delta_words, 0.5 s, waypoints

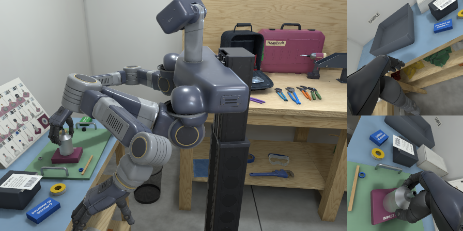R -460 592 1040, -1 100 0, -53 0 -85, 49, tips 14 15 124, 24 79 126, 7 78 125, -10 40 59, -21 40 54. L -160 516 505, 0 100 0, 100 0 9, 96, tips 15 12 123, 21 -106 124, 4 -106 125, -13 -107 122, -28 -104 102. Base. Camera 699, 0 42 91, 100 -1 0

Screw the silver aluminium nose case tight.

R right 2 down 1 cw 45 close 15t503512499i499494499m500494499r499502497l500502497 L right 0 B500500500
